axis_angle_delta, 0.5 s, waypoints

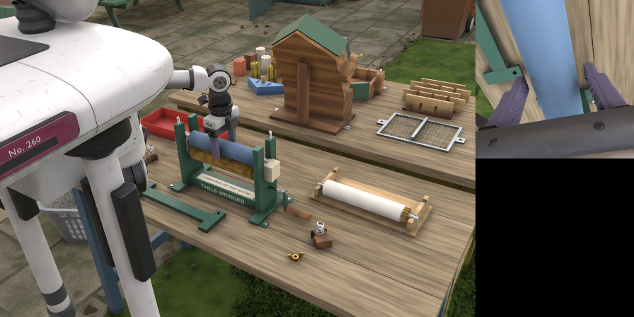R 699 81 946, 0 0 -100, 100 -5 0, 67. Base. Camera -219 -622 1636, 69 49 -53, 55 -83 -6

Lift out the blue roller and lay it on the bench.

position: 0.0 0.0 0.0; gripper: 0.8
base: -0.1 0.1 0.0
